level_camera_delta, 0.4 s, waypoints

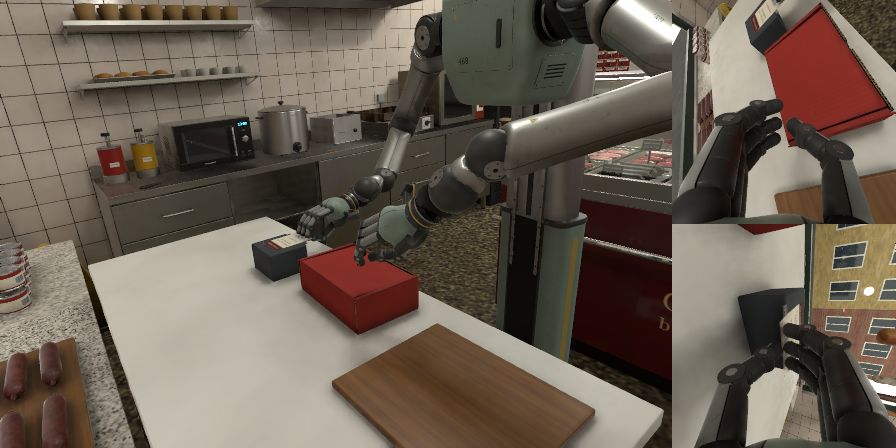R -116 413 1098, -77 34 -53, -28 -94 -20, 0, tips 0 -10 145, 23 8 146, 0 7 147, -23 7 147. L 39 332 751, -56 65 51, 80 58 14, 4, tips 0 12 145, 23 -10 147, 0 -10 146, -23 -10 147. Base. Camera 1354, -3 33 94, 100 8 0

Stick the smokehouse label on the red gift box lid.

R500445500500500500500t500505499i500500500m500496499r500496499 L500500501500500500499t500500500i500501499m500500500r500500500 B501500500
